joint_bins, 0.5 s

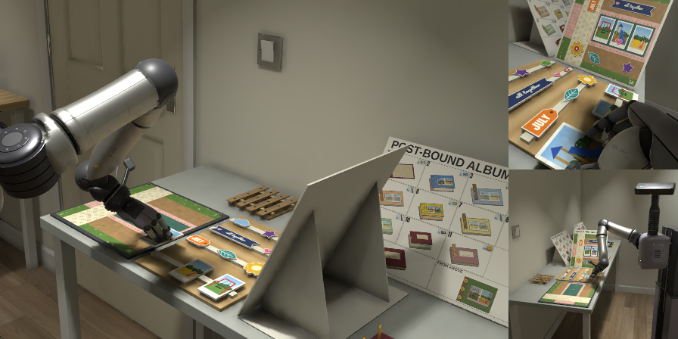R joints 117 25 30 125 72 86 38, 414 -217 860, 53 -20 -82, -35 -94 0, 25, tips 13 12 105, 13 62 105, 5 37 56, -9 35 50. Torso joints 760. Base. Camera -723 -888 1509, 87 35 -35, 38 -92 3

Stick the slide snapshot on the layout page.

97 84 155 36 157 131 88 33 128 129 127 128 127 128 128 128 128 128 128 128 128 128 128 128
